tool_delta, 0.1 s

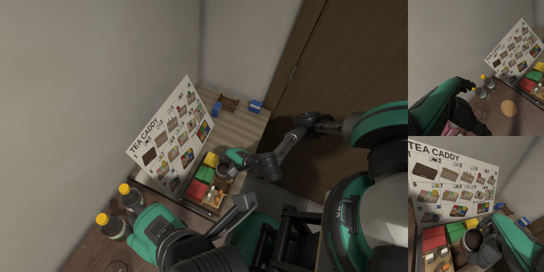R 103 694 334, -25 97 -8, -33 -1 94, 33, tips 15 15 124, 15 82 125, 6 45 63, -10 42 56, -22 42 51. L -54 447 80, 0 100 0, 76 0 -65, 96, tips 15 12 123, 21 -106 124, 4 -106 125, -13 -107 122, -28 -104 102. Base. Camera 848, 3 82 57, 100 -4 0

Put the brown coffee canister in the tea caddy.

R497486526501500500485t501511499i501488499m500500500r500500500l501499501 L500500500 B500500500
